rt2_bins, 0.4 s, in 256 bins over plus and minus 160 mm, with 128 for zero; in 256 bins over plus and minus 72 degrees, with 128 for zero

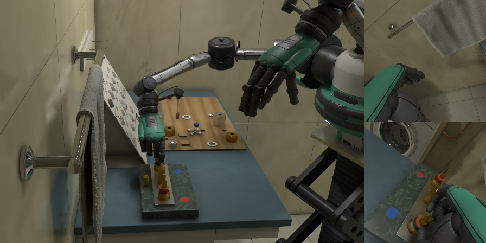R 596 -214 76, -11 2 -99, 26 97 0, 18, tips 17 24 107, 17 70 108, 6 43 74, -10 41 65, -22 40 58. L 561 206 402, 0 0 -100, -100 0 0, 96, tips 15 12 123, 21 -106 124, 4 -106 125, -13 -107 122, -28 -104 102. Base. Camera 1053 780 669, -43 -81 -39, -89 45 5

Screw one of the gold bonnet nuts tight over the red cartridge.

0 128 128 158 128 128 128 208 128 128 128 128 128 128 128 128 128 128 128 129 128 128 129 128 128 128 128 128 128 0 128 128 128 128 128 128 128 128 128 128 128 128 128 128 128 128 128 128
